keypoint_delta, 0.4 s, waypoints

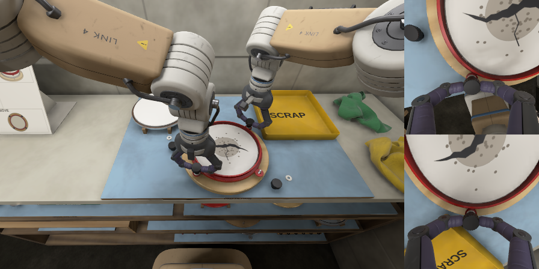R 159 418 411, 0 100 0, -73 0 69, 21, tips 0 -20 130, 0 17 130. L -16 418 237, 0 100 0, 97 0 -23, 21, tips 0 20 130, 0 -18 130. Base. Head 0 49. Camera 485, 0 75 66, 100 0 0

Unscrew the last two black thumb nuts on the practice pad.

R501499500495500535503500467t500508497i500489495 L501500499478500527520500472t500493497i500512495 B500500500 E501500
